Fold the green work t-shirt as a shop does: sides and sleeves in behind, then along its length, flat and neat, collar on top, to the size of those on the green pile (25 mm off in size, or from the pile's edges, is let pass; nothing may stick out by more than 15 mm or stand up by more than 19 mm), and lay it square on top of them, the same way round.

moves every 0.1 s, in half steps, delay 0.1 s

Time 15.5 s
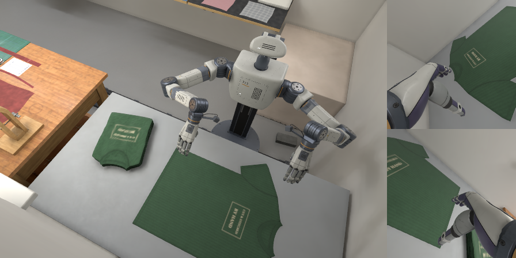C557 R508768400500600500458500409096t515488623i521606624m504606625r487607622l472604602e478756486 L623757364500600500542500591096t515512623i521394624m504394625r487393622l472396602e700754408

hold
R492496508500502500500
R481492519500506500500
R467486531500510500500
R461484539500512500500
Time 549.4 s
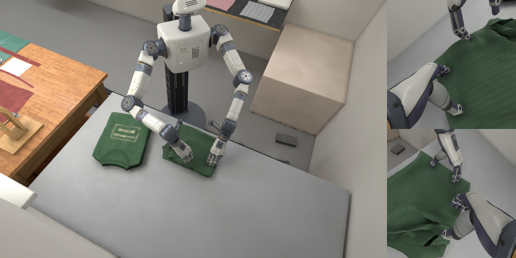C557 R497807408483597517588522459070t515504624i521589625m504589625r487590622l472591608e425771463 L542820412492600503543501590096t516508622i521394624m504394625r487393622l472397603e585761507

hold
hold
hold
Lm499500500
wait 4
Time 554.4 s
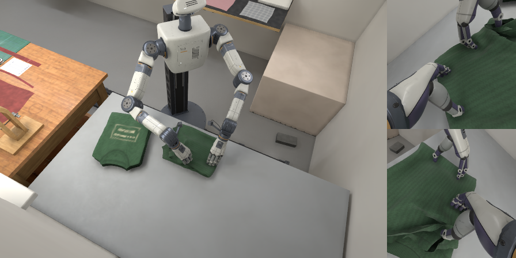C557 R495816410484597517588522458071t515504624i521589625m504590625r487590622l472591608e423775465 L542820412492600503543501590096t516508622i521394624m504394625r488393621l472397603e585761508

R476508509
R476506509 Lr500500501
R476506507m500498500
R474506509502500502500m500497500
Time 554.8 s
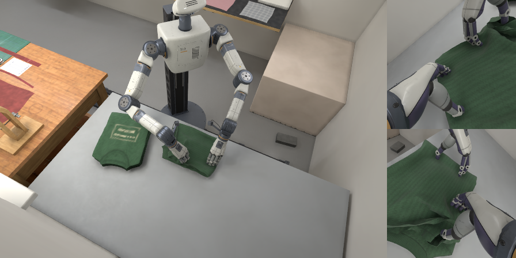C557 R491816412484597517588522458071t515504624i521590625m504591625r487590622l472591608e418775467 L542820412492600503543501590096t516508622i521394624m504394625r488393622l472397603e585761507

R474506509
R474504509
R474504509i500499500e474492507 Lr500500499
R474504509m501497500
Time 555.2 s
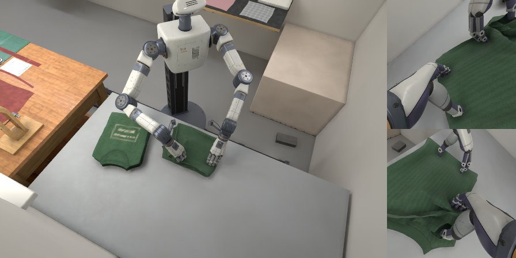C557 R486817414484597517588522459071t515504624i521590625m504590625r487590622l472591608e413775469 L542820412492600503543501590096t516508622i521394624m504394625r488393622l472397603e585761507

R474504509 Lm500501501
R474504507
R472504505
R472504505 Lm499501501
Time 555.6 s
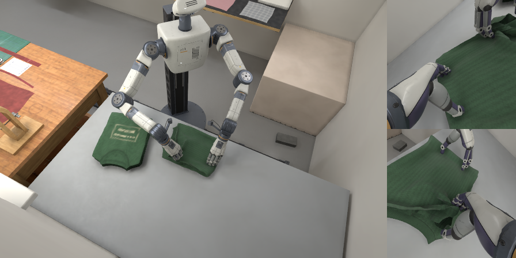C557 R481817416484597517588522458070t515504624i521590625m505588625r487590622l472591608e408774471 L542820412492600503543501590096t516508622i521394624m504393625r488393621l472397603e585761507

R474504505m499499500
R474504503
R476504503i500498500m499500500 Lr499501500
R476502503m499500501
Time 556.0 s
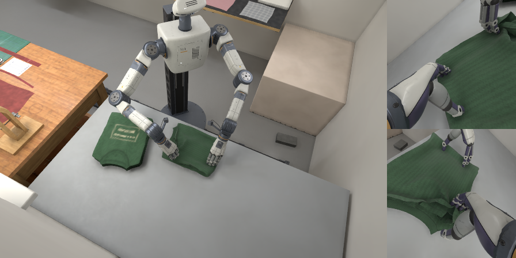C557 R476817417484597517588522459070t515504624i521590625m504589625r487590622l472591608e404773473 L542820412492600503543501590096t516508622i521394624m504394625r488393621l472397603e585761507

R476502503
R476504503 Lr500500501
R476504503i500498501m500497500
R478504503
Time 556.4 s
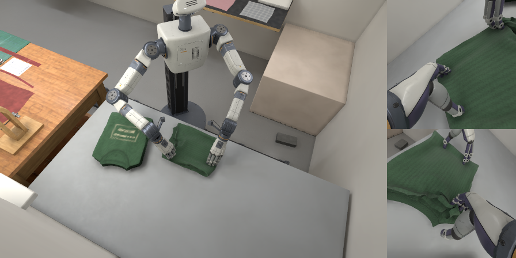C557 R471817418484597517588522458071t515504624i521590625m504590626r487590622l472591608e400772475 L542820412491600503543501590096t516508622i521394624m504393625r487393622l472397603e585761507

R478504505i500497501
R480504505
R480502503i500496500
R482502503
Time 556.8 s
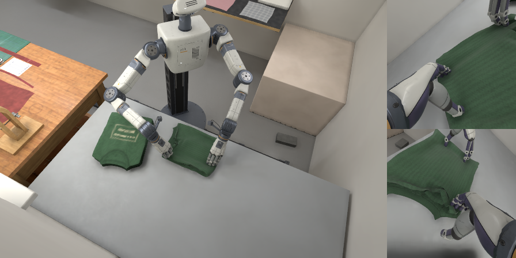C557 R467817419483597518588523459070t515504624i521589626m504588626r487590622l472591608e397771477 L542820412492600503543501590096t516508622i521394624m504393625r487393622l472397603e585761508

R484502502m500500499 Lr500500499
R486502502i500500499
R486502500i500502499 Lm498501500
R490502500i500502500m501501500
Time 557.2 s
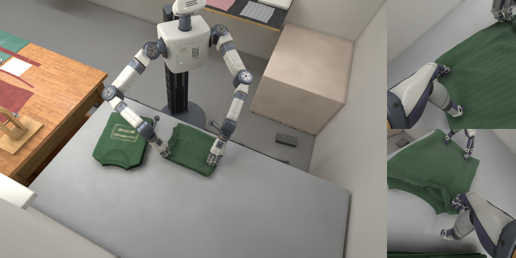C557 R463817420483597518588523458069t515504624i521587625m504588625r487590622l472591608e395770479 L542820412492600503543501590096t516508622i521394624m504394625r487393621l472397603e585761508

Rm500501500
Lm498501501
hold
Lr500500501
Lm499502501
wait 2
Lr501500500
hold
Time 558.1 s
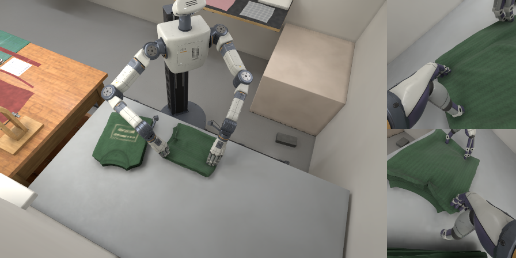C557 R463817420483597518588523459070t515504624i521589626m504589625r487590622l472591608e394769479 L542820412492600503543501590096t516508622i521394624m504394625r488393622l472397603e585761507

hold
hold
Lr500500499
hold
hold
hold
hold
hold
hold
hold
hold
Lm499501500
hold
hold
hold
Lr500500501
hold
Lr499500501
hold
Lm499502501
hold
hold
Lr500500499
hold
hold
hold
Lm499501501
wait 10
Lm499502501
hold
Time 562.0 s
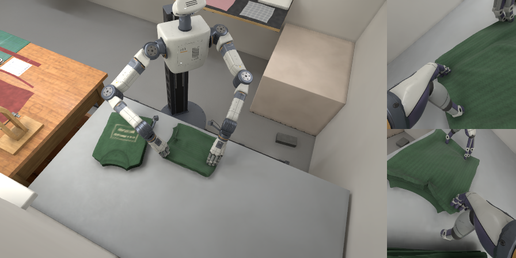C557 R463817420483597518588523459070t515504624i521589626m504589625r487590622l472591608e394769479 L542820412492600503543501590096t516508622i521394624m504393625r487393622l472397603e585761507

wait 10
Lm499501500
hold
hold
hold
hold
Lr500500501
hold
hold
hold
Lm499502501
hold
hold
Lr501500499
hold
hold
hold
hold
R500496498 L502502502502494500500
R500492498500498498500 L502496502502490498500r499500500
R500488498498498496500 L502488502502488498500
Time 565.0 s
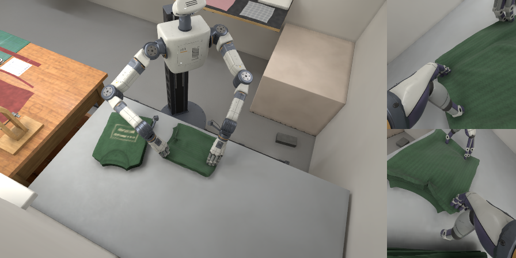C557 R463816420483597518588523459070t515504624i521589626m504589625r487590622l472591608e394769479 L542820412491600503541501591096t516508622i521394624m504394625r488393621l472397603e586760508

R500486500 L502480502500486500500
R498482500498500498500 L500476504500484500500t500501501
R498482500498500496500 L500476504500484500500t499503501m500499500
L498484502500490500500t499503501
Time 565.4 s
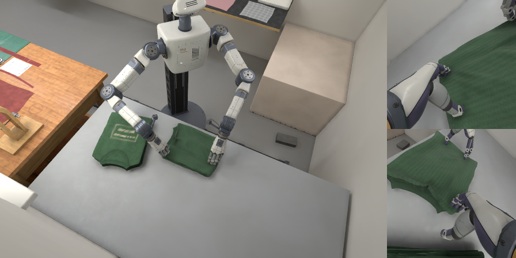C557 R463813420485598516589520459070t515504624i521589626m504589625r487590622l472591608e393768480 L542816413492600502531500595096t516509623i521394624m503395626r487393621l472397603e589757508

R500498500 Lt499502500m501499499
hold
L500500500
Lm500499500
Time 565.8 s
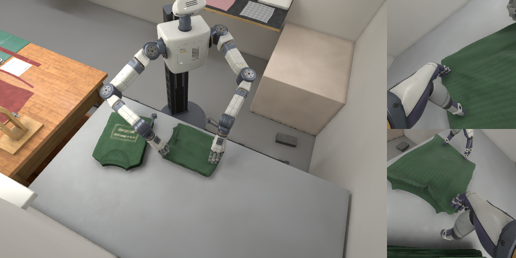C557 R463812420486598516589519459070t515504624i521589626m504589625r487590622l472591608e392768480 L542815413492600502528501596096t515512623i521394624m504394625r487393621l472397603e589757508

hold
hold
R500500500
R500500502
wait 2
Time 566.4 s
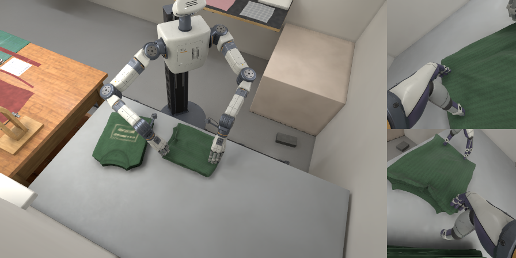C557 R463812420486598516589519459070t515504624i521589626m504589625r487590622l472591608e392768480 L542815413492600502529501596096t515512623i521394624m504393625r487393621l472397603e590757508

hold
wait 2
R498492498500498500500t500506500i500496500m500495500r500495500l500495501 L498484504498492498500t500483501i500516501m500512500r500513500l500510505
R498484498500496498500 L496468508496484498500
R500478498500498496500i500496500m500495500r500495500 L496462512496480498500t500485501i500513500m500512500r500513500l500510505
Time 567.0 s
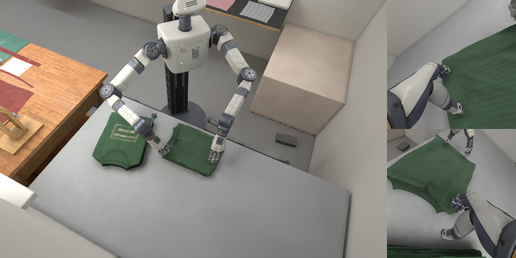C557 R463811420487598516590519460063t515508624i521586626m504586625r487586622l472587609e392767480 L541812413492600500523502597080t515499624i521407625m504402625r487403621l472404607e591755509

R502478498498498496500t500504500m500499500l500499500 L494470516498480500500i500510500m500512500r500513500l500510502e518474505
R502478494498498496500t500513499i500493500m500497500 L495472518498478500500t500494500i500506500m500512500r500506500l500504501
R502478492498498494500t500505500i500498500m500499500 L493472520498478500500i500505500m500505500r500505500l500504500
R504478492498498494500t500497500 L491474524500478498500t500499500i500501500r500503500
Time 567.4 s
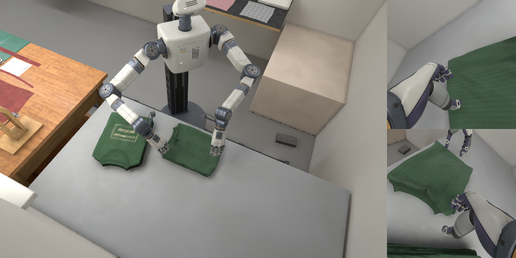C557 R463807419490598514591515461049t515517624i521581626m504583625r487584622l472586609e392766479 L540806417493600497508504600061t515491624i521416625m504415625r487413621l472412609e595750510

R506478492498498494500 L489476526500478498500t500492500i500505500m500501500
R510480492498498496500 L487478528500476500500t500499500i500501500m500501500
R512482490498498496500i500501500 L487480530498476500500t500492500i500504500m500503500
R514482488498498494500 L485482530498476500500t500503500i500498500
